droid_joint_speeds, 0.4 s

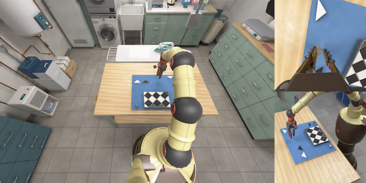R joints 5 42 25 63 0 49 69, 756 -59 964, 1 -1 -100, -96 -28 -1, 26. Torso joints 333. Base. Camera 50 191 1809, 51 0 -86, 0 -100 0

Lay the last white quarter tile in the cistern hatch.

[0.13, -0.42, 0.23, 0.49, 0.02, -0.30, -2.06, 0.84, 0.000, 0.000, 0.000, 0.000]
